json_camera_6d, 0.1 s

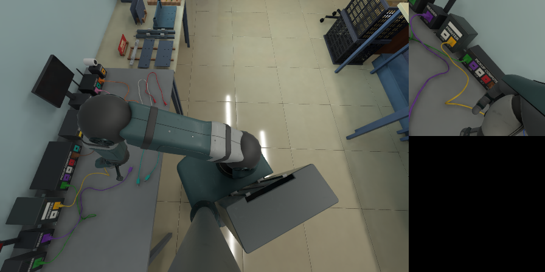R -471 153 795, -10 31 95, -99 -3 -10, 15, tips 15 25 125, 15 68 125, 6 43 74. Base. Head -24 69. Camera 903, 0 -36 -93
{"arm": {"position": [-0.471, 0.153, 0.795], "rotation": [0.001, 0.950, -0.311, -0.995, -0.031, -0.099], "gripper": 0.015, "thumb": [0.015, 0.025, 0.125], "index": [0.015, 0.068, 0.125], "middle": [0.006, 0.043, 0.074]}, "base": [0.000, 0.000, 0.000], "head": [-0.427, 1.200]}

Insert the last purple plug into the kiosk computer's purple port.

{"arm": {"position": [-0.448, 0.148, 0.807], "rotation": [-0.138, 0.906, -0.400, -0.988, -0.155, -0.009], "gripper": 0.015, "thumb": [0.015, 0.025, 0.125], "index": [0.015, 0.068, 0.125], "middle": [0.006, 0.044, 0.074]}, "base": [0.000, 0.000, 0.000], "head": [-0.426, 1.200]}
